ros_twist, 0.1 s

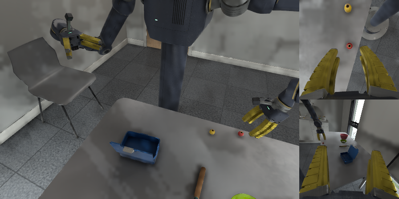R 389 -248 345, 30 95 -7, 95 -30 7, 110. L 208 473 59, 17 -34 -93, -89 -45 0, 61. Camera 843 300 674, -65 -35 -68, -48 88 0

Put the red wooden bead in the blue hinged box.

right_twist: {linear: {x: 0.000, y: 0.000, z: 0.000}, angular: {x: 0.00, y: 0.00, z: 0.00}}
right_gripper: {position: 0.110}
left_twist: {linear: {x: 0.013, y: -0.034, z: -0.059}, angular: {x: 0.30, y: 0.11, z: 0.00}}
left_gripper: {position: 0.043}
